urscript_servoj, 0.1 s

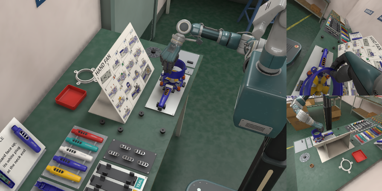R joints 8 58 -5 97 95 -82 -67, 438 -314 876, 1 3 -100, 25 97 3, 0, tips 15 39 123, 23 53 125, 6 53 125, -10 43 56, -22 42 51. Torso joints 711. Base. Camera 175 903 1963, 21 -66 -72, -93 -35 5
servoj([0.1454, 1.0191, -0.0886, 1.6975, 1.6515, -1.4260, -1.1648])
rq_move(255)
set_thumb([0.015, 0.039, 0.123])
set_index([0.023, 0.053, 0.125])
set_middle([0.006, 0.053, 0.125])
set_ring([-0.010, 0.043, 0.056])
set_little([-0.022, 0.042, 0.051])
set_torso([0.711])
set_base([0.000, 0.000, 0.0000])

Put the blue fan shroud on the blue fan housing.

servoj([0.1417, 1.0121, -0.0941, 1.6890, 1.6433, -1.4191, -1.1753])
set_thumb([0.020, 0.082, 0.095])
set_index([0.019, 0.031, 0.113])
set_middle([0.004, 0.029, 0.108])
set_base([0.000, 0.000, 0.0003])
